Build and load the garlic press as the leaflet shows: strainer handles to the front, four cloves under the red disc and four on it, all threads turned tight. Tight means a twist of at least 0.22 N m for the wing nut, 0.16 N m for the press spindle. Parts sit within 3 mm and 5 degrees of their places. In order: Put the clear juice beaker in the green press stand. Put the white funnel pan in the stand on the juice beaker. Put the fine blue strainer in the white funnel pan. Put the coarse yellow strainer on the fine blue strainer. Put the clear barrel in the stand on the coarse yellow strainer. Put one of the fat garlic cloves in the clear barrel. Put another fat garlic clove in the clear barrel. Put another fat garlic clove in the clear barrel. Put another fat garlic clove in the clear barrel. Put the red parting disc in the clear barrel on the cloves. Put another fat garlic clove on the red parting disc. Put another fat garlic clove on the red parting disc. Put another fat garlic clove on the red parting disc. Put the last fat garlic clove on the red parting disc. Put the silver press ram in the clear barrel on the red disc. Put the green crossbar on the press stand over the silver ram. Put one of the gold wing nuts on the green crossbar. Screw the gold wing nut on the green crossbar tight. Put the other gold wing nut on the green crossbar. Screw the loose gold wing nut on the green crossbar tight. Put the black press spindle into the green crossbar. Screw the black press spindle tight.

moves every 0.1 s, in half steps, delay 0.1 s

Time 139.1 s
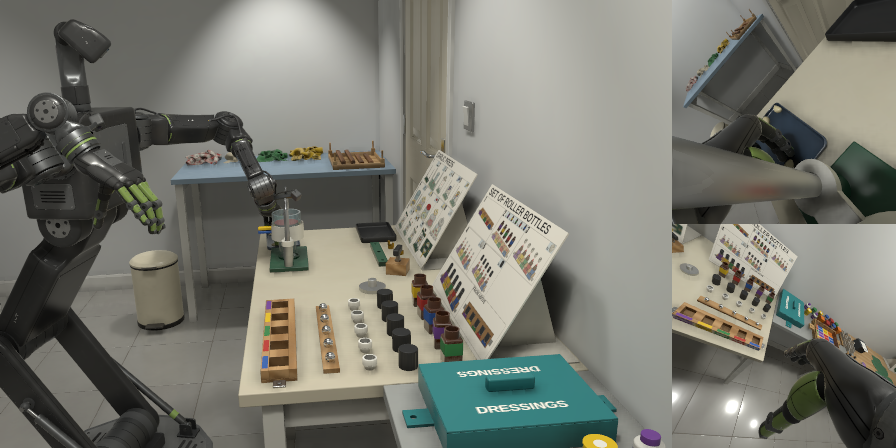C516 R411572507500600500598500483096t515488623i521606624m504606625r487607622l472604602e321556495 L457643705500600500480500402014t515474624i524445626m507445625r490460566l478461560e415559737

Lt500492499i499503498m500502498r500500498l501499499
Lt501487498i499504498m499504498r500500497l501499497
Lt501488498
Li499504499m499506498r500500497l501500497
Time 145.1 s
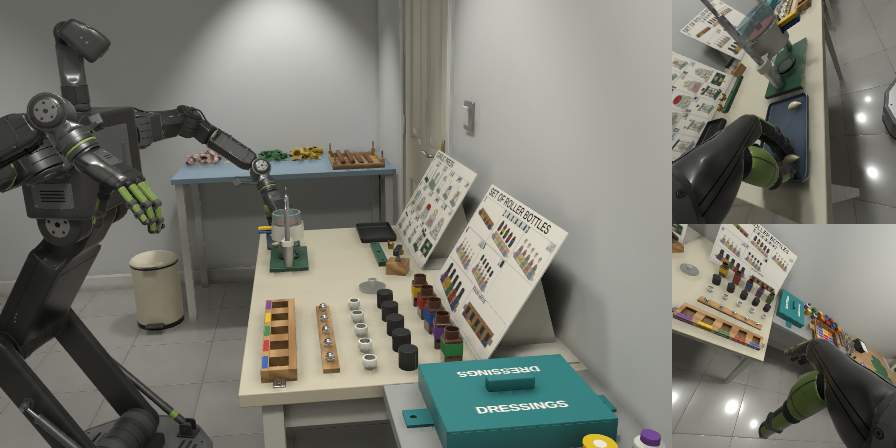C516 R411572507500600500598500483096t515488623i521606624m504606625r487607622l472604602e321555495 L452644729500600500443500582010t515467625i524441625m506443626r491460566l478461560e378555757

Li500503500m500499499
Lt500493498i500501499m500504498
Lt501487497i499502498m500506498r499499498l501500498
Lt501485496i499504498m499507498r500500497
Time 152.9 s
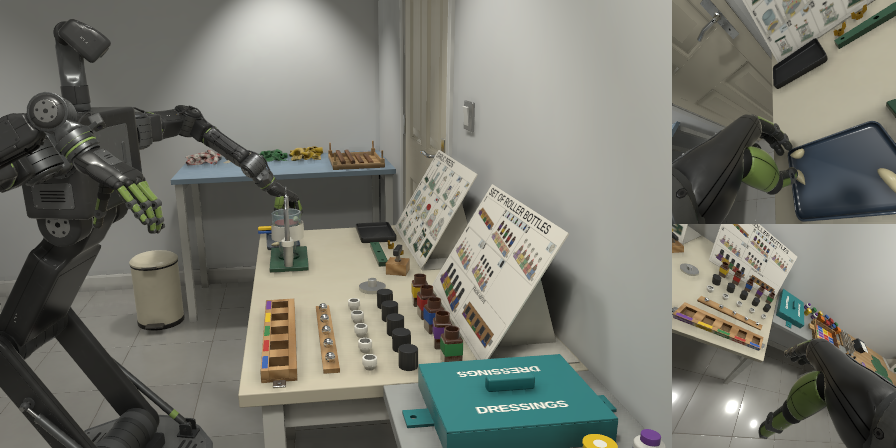C516 R411572507500600500598500483096t515488623i521606624m504606625r487607622l472604602e321555495 L463637733500600500408500460025t515473625i524434625m506433625r490460566l479461560e380554757

L489522490500490500500
L476508486
L479504491
L492506497
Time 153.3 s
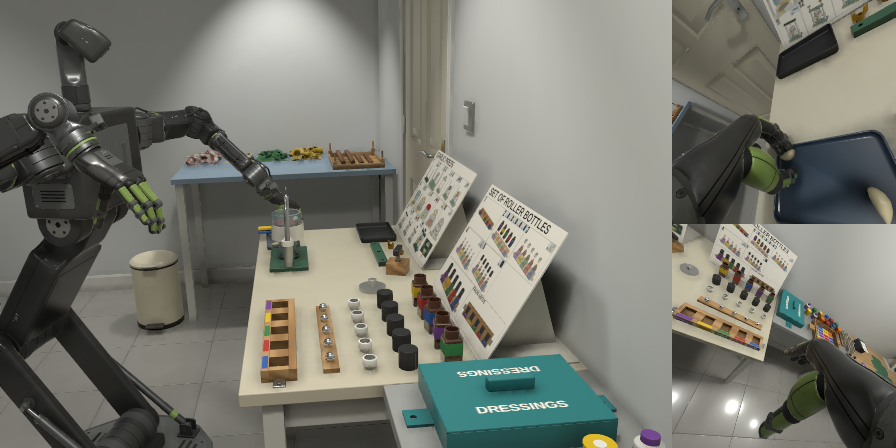C516 R411572507500600500598500483096t515488623i521606624m504606625r487607622l472604602e321555495 L462642730500600500413500450025t515473625i524433625m506433625r490460566l479461560e385555755

L500508500
L500506500t500494500i499504500m500505500
L500504500
Lt500494500i500504500m500505500
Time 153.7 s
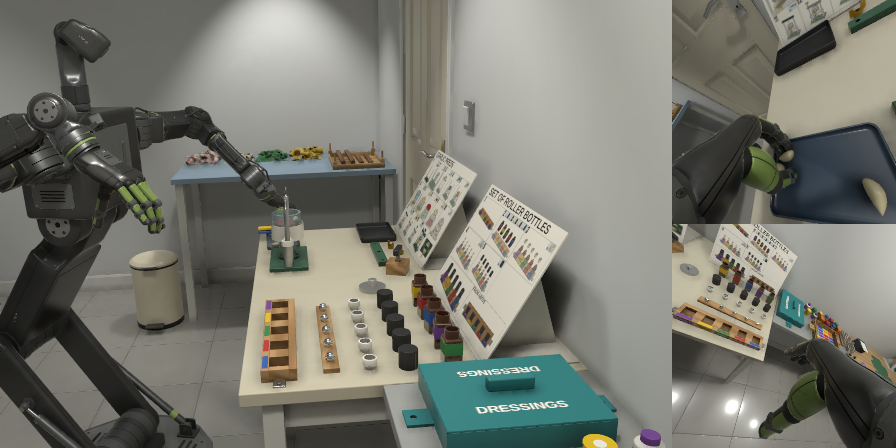C516 R411572507500600500598500483096t515488623i521606624m504606625r487607622l472604602e321555495 L462644730500600500413500450023t515472625i524434625m506434625r490460566l479461560e385556755

Lt500494499i500504500m500505500
Lt500494499i500504500m500505500
Lt500494500i500504500m500505500
Lt500499500i500499500m500501500
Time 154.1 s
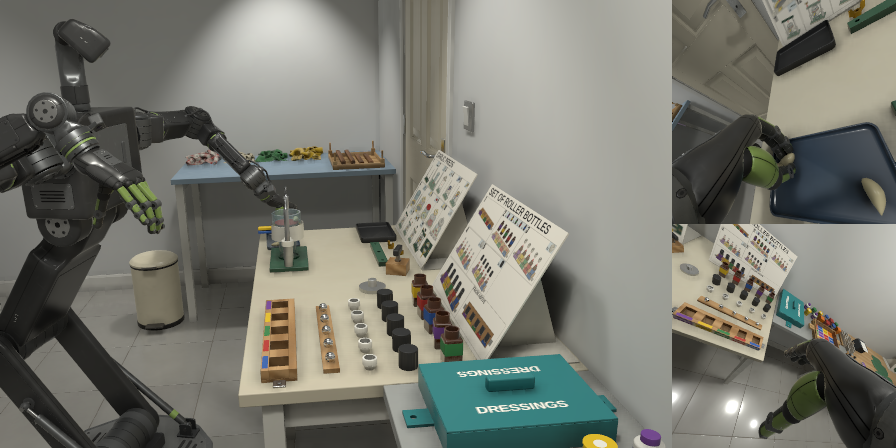C516 R411572507500600500598500483096t515488623i521606624m504606625r487607622l472604602e321555495 L462644730500600500413500450012t515466624i524439625m506441626r490460566l479461560e386556755

L498502500t500495498i500501499m500502498r500500499l500500499
Lt501491496i499504498m500504497r500500497l500500497
Lt501488496i499506498m500505497l501500497
Li499505499m500505498r500500497
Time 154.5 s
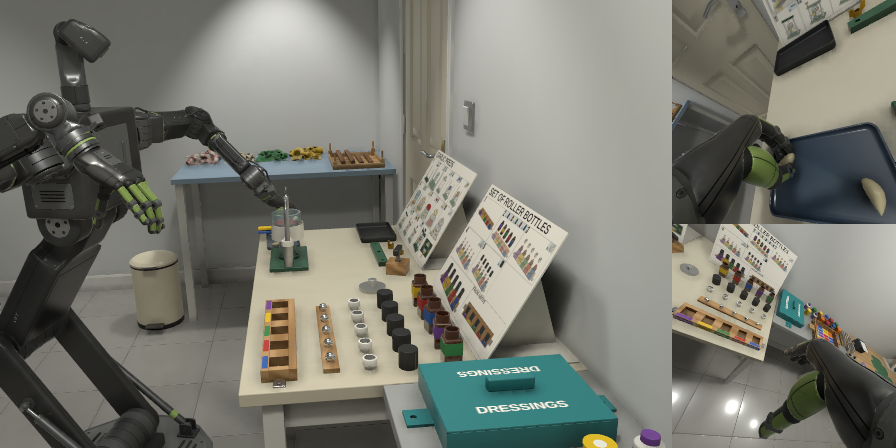C516 R411572507500600500598500483096t515488623i521606624m504606625r487607622l472604602e321555495 L462644729500600500413500450010t515466624i524440625m506441625r490460565l478461558e386556755

Lt501490497r500500497l501499498
Ll501500498
L500496502r500500497l500500498
L500470500r500500497l500500498
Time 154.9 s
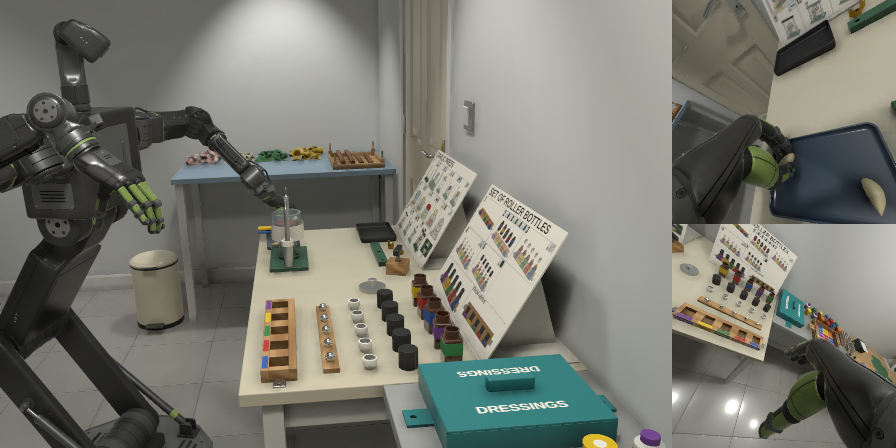C516 R411572507500600500598500483096t515488623i521606624m504606625r487607622l472604602e321555495 L462644729500600500413500450009t515465624i523440625m507442625r490460561l479460555e386556755

L500438498
L502408498r500499498l500499498
L500390498500502500500
L501382492500506500500
